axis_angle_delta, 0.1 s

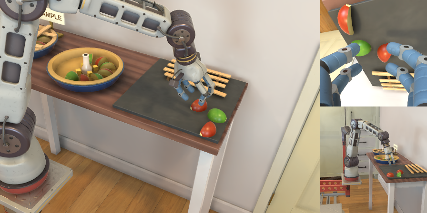R 648 -458 113, 29 -22 -93, 23 96 -16, 39, tips 19 -28 147, 18 28 146, -18 28 146, -18 -28 146. Base. Camera -177 -669 683, 75 30 -60, 42 -91 7

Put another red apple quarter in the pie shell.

position: -1.2 -4.8 -0.8; rotation: 0.07 -0.80 -0.59 5.9; gripper: 4.0; thumb: 0.0 -0.1 0.0; index: 0.0 0.1 0.0; middle: 0.0 0.0 0.0; ring: 0.0 0.0 0.0
base: 0.0 0.0 0.0
